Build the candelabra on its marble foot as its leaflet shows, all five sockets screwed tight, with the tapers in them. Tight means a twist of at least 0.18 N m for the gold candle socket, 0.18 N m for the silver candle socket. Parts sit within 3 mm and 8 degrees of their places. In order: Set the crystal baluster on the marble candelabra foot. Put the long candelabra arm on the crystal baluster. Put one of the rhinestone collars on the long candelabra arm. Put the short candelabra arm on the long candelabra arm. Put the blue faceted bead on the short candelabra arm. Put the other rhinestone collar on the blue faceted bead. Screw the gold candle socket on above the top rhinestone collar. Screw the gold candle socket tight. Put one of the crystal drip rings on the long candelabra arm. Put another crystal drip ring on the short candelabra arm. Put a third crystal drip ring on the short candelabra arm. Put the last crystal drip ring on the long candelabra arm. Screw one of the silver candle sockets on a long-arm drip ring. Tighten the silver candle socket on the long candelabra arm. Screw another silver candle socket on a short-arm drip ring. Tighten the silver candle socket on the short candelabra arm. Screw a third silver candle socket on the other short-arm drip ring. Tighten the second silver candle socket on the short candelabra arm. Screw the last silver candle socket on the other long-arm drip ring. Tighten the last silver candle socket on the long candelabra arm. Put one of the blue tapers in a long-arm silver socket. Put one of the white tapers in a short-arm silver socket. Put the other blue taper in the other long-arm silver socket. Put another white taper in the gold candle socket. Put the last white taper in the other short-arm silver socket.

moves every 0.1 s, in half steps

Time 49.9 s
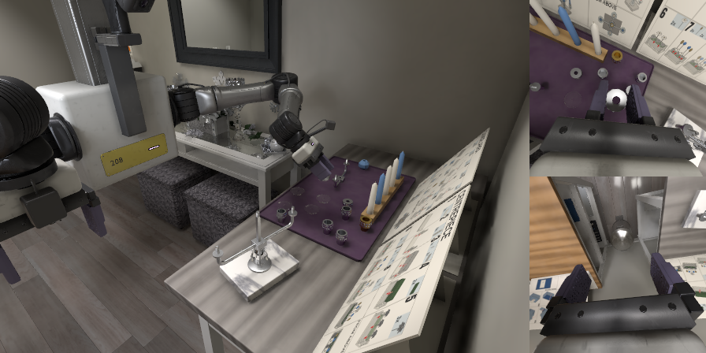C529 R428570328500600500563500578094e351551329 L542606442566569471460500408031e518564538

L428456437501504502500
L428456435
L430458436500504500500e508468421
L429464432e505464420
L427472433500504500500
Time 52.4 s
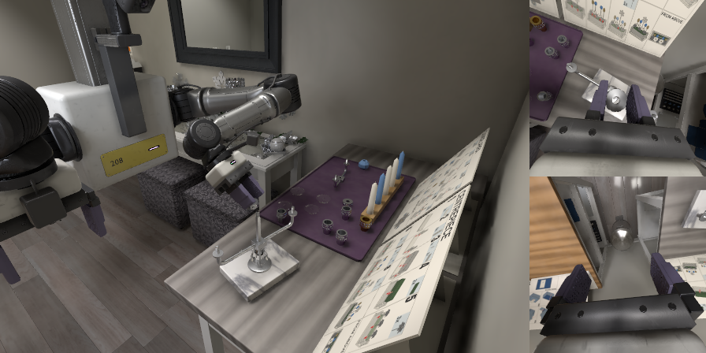C529 R428570328500600500563500578094e351551329 L493596393563569465452500412031e513555474

L522510490500500500500
L512512493
L503510497
L500508500
L500510500
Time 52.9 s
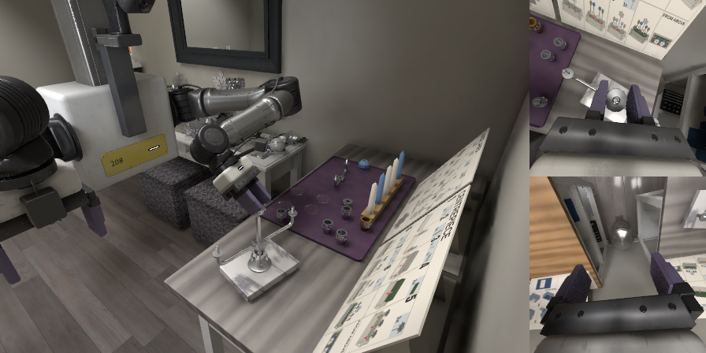C529 R428570328500600500563500578094e351551329 L496599392563569465452500412031e513557474

L500512500
L500514500
hold
hold
hold
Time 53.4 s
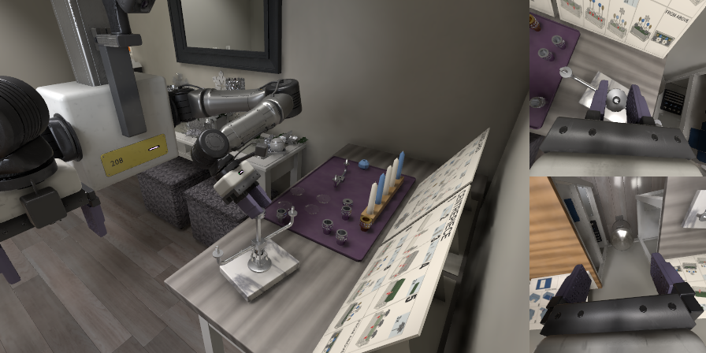C529 R428570328500600500563500578094e351551329 L496601392563569465452500412031e513558474

L500516500
L500534500
L498546501
L500550500
L500550500e501524496
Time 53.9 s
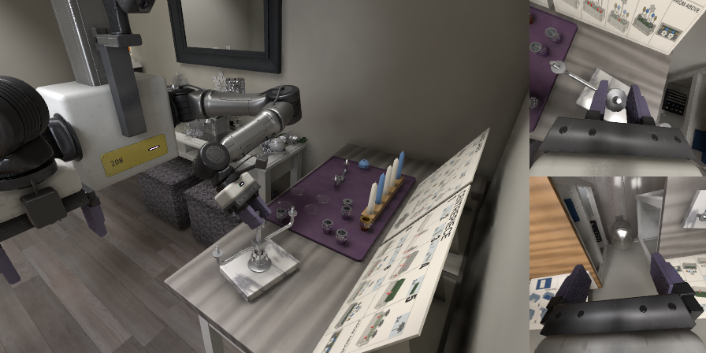C529 R428570328500600500563500578094e351551329 L496610392563569465452500412031e514564473

L500548500e497522492
L500540500
L498530501
L500518500
L500514500
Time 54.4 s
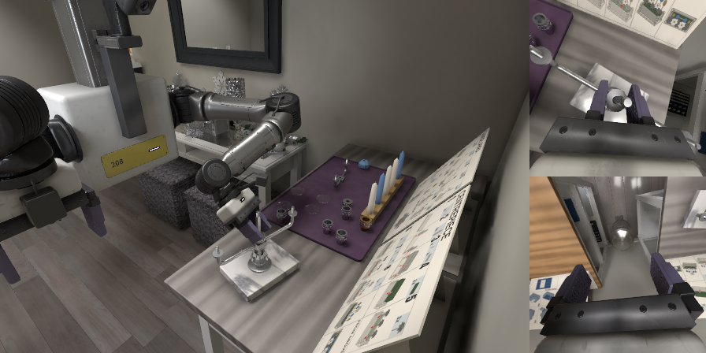C529 R428570328500600500563500578094e351551329 L496620392563569465452500412031e513569472

L500508500
hold
hold
L500502500500500500515
hold
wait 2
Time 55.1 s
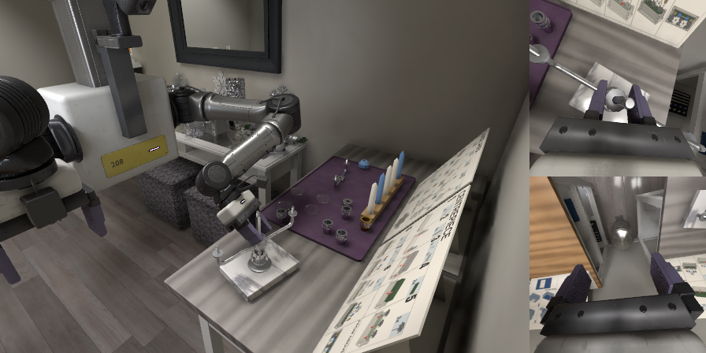C529 R428570328500600500563500578094e351551329 L496621392563569465452500412033e513570472

hold
hold
hold
hold
L488484507
L474468516
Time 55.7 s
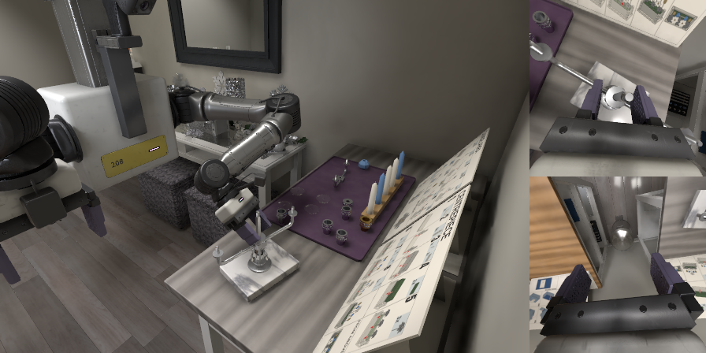C529 R428570328500600500563500578094e351551329 L494619393563569465452500412046e513569472

L463456522
L462448524
L483434534e505452519
L510420545
L532418552
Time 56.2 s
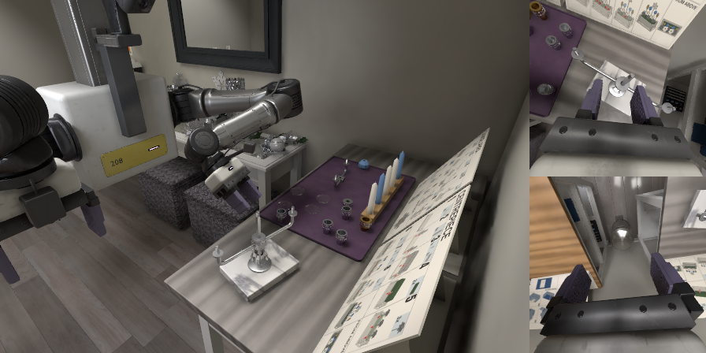C529 R428570328500600500563500578094e351551329 L490601402563569465452500412046e515559477

L546426556
L558440560
L568456565
L574470569e513488608
L578482570
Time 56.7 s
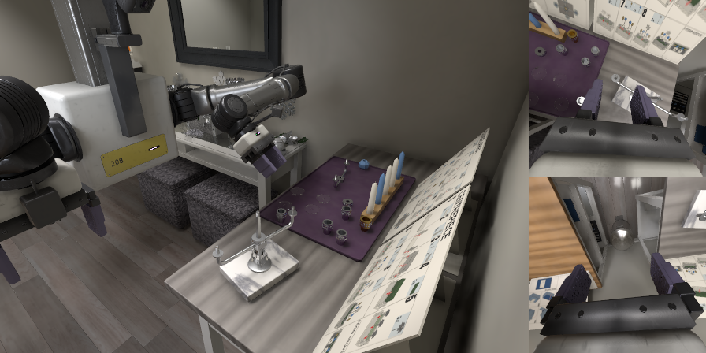C529 R428570328500600500563500578094e351551329 L508588420563569465452500412046e520552503

L580490569
L580498569501500502500
L576500570
L575500573e485512605
L573500578
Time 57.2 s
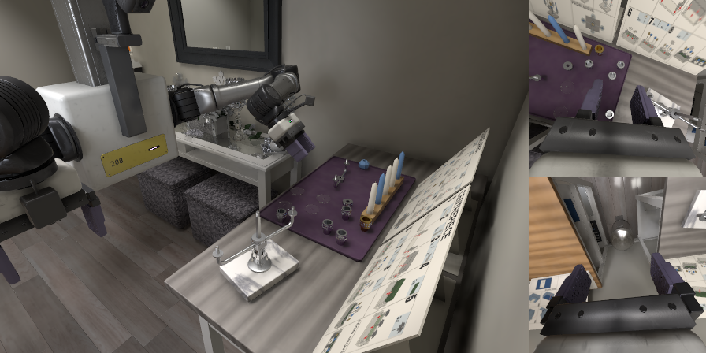C529 R428570328500600500563500578094e351551329 L529587439562570465452500412046e519556532

L570500581
L564500583500502500500
L560500585
L557500588
L554500591
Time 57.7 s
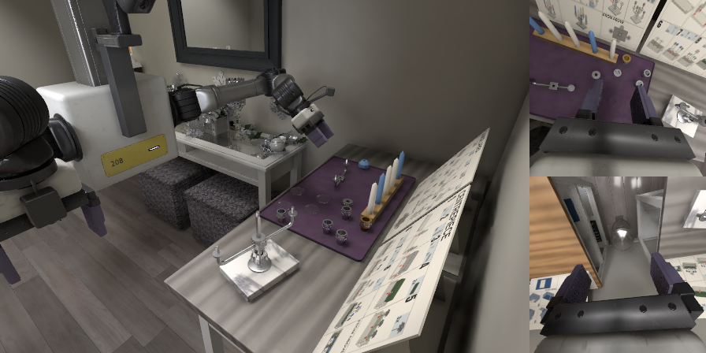C529 R428570328500600500563500578094e351551329 L546587462562570465451500413046e510563557

L549500593
L547502594
L546514592
L545528588
L541548579
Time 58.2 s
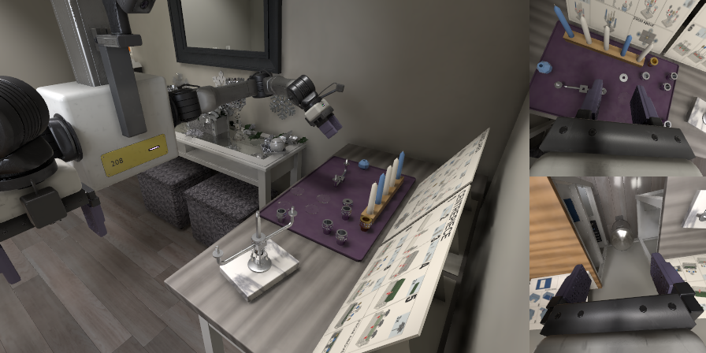C529 R428570328500600500563500578094e351551329 L558591485562570465451500413046e497569576

L539566567501500502500
L535582555
L530590547
L525594540
L523596534
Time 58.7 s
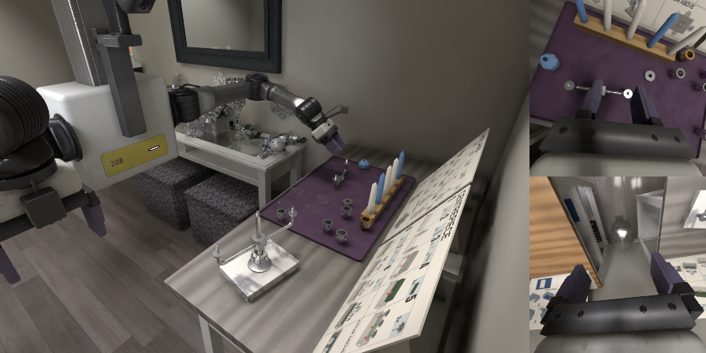C529 R428570328500600500563500578094e351551329 L567613500561571465451499413046e491572582

L522596530
L520592525
L516572520
L510548516
L505526507
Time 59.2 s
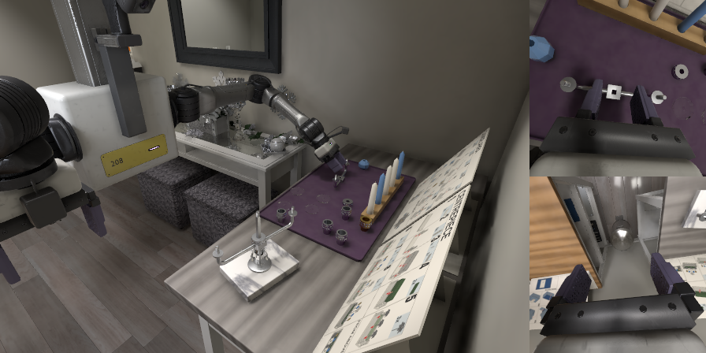C529 R428570328500600500563500578094e351551329 L572635507561571465451499413046e493574580

L501508502
L500500500
hold
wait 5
L500514500
L500528500502500499500
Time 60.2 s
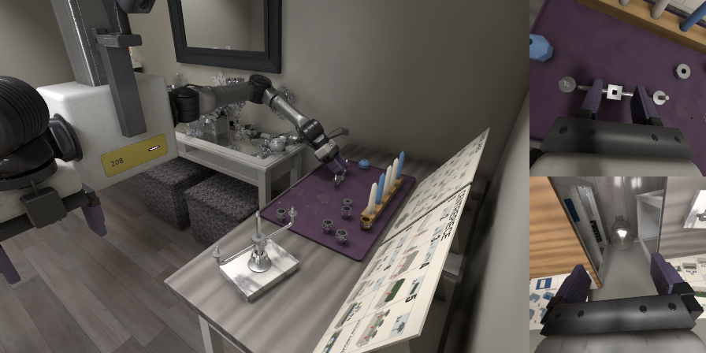C529 R428570328500600500563500578094e351551329 L572636506561571465451500413046e493574580

L500538500
L500540500
L498534501
L500520500
L501510502
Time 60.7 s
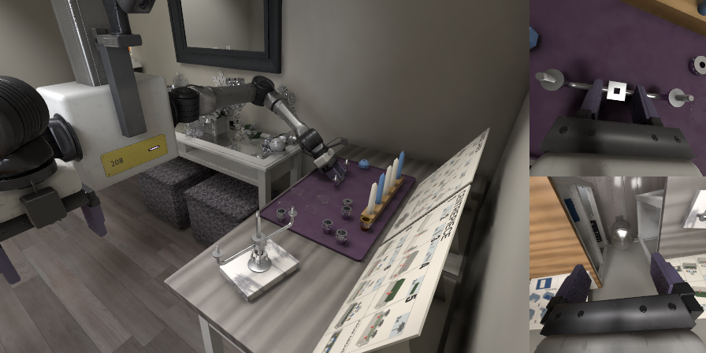C529 R428570328500600500563500578094e351551329 L572645506561571466451500413046e495576577

hold
hold
L500500500499500498460
L500500500499500498460
L500500500500500500460
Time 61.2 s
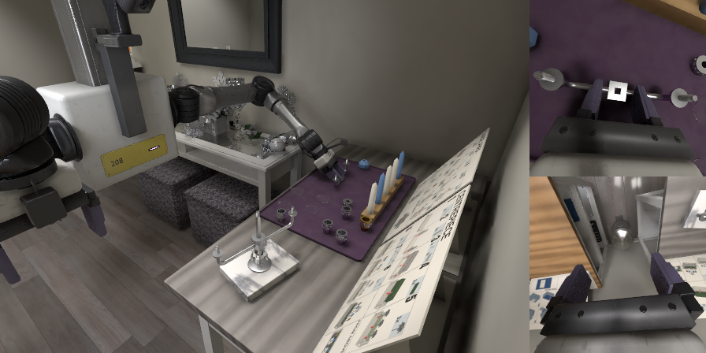C529 R428570328500600500563500578094e351551329 L572646506562570465451500413046e495576577

hold
L500498500500500500460
L500500500500500500466
L500500500
hold
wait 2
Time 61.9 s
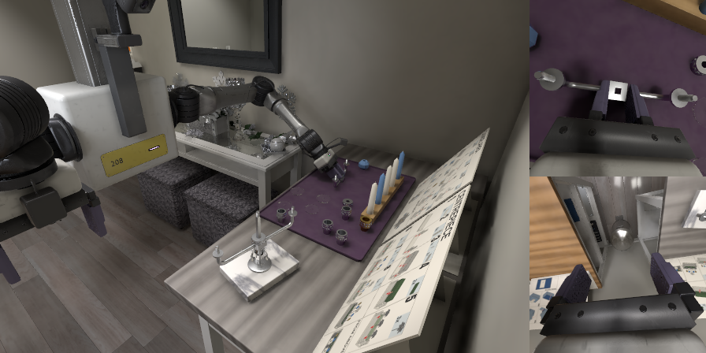C529 R428570328500600500563500578094e351551329 L572646507562571465451500413027e495576577

L495482491500504500500
L488464479500510500500
L476460458500522500500
L462466437500532500500
L454468425500536500500
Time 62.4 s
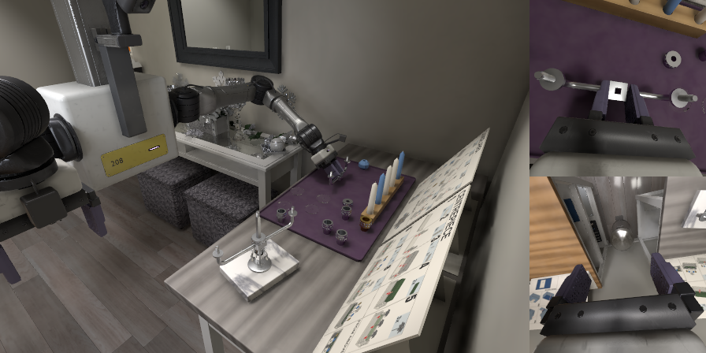C529 R428570328500600500563500578094e351551329 L567638498556571457438501421027e495575578

L452470421500538500500
L453470423498538501500
L454468425498538501500
L454470425500538500500
L453470423500538500500
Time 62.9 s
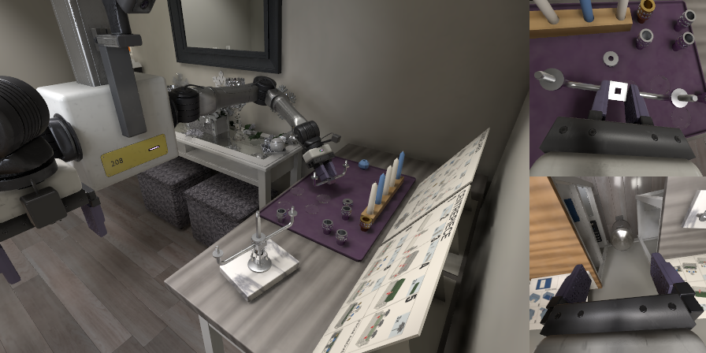C529 R428570328500600500563500578094e351551329 L554630477537571440415500448027e499575574

L451470424500538500500e528494471
L452468426500536500500e528490466
L453468428500536500500
L452470426500538500500
L452470426498538501500
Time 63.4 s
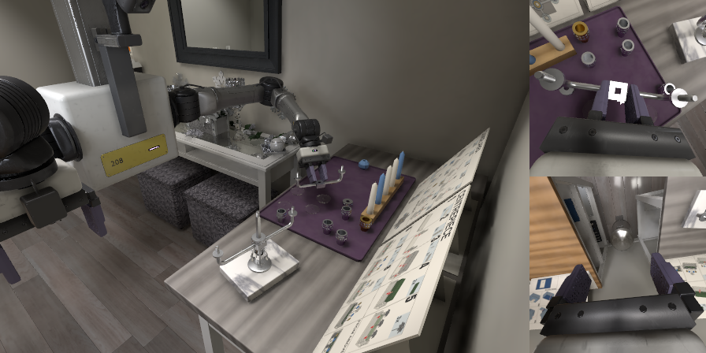C529 R428570328500600500563500578094e351551329 L540621457514571431402501481027e506573564

L453470428498538501500
L451470428501538502500
L451468428500538500500e533490439
L453468428500536500500e531488438
L453468430500536500500e529492432
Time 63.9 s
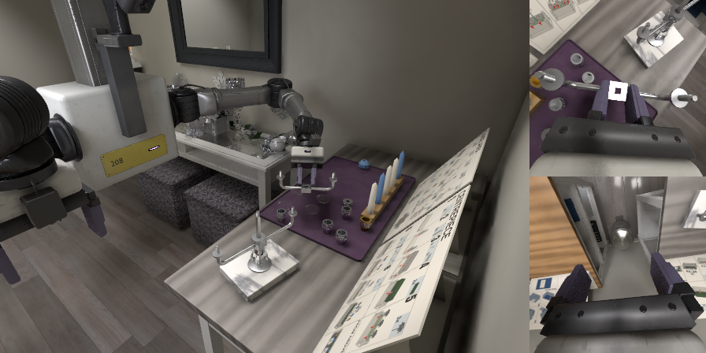C529 R428570328500600500563500578094e351551329 L528614439491571430401500514027e515571549

L453470430500538500500e527498428
L451470430500538500500e523498423
L451470430500536500500e521494418
L453468430498536501500e518494415
L453468430498538501500e514494414
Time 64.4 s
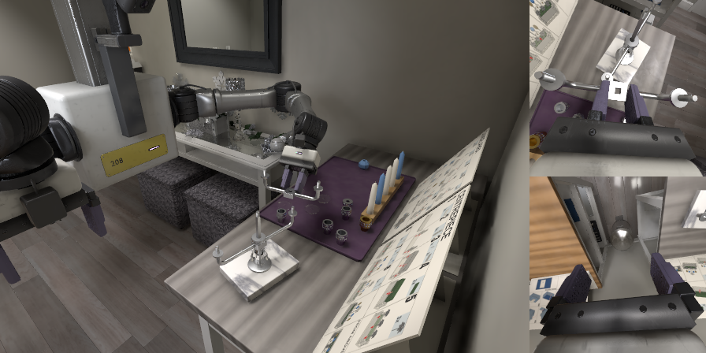C529 R428570328500600500563500578094e351551329 L513605418465571439414500550027e521570527

L454470432500536500500
L455470433500536500500
L456470437500534500500
L465478449500528500500
L476484464500518500500
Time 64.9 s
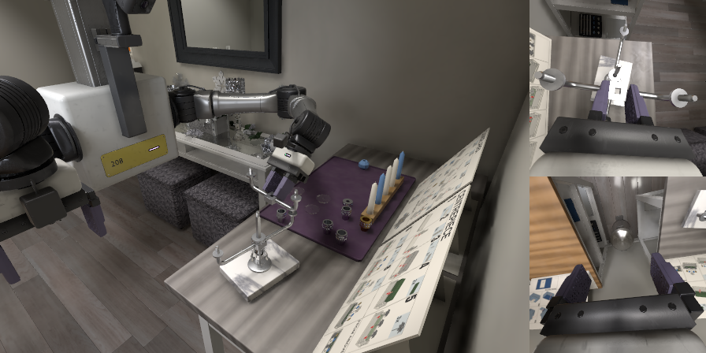C529 R428570328500600500563500578094e351551329 L502597400447571454434500575027e522569504

L488492483498508501500
hold
L501500502500500500500
hold
hold
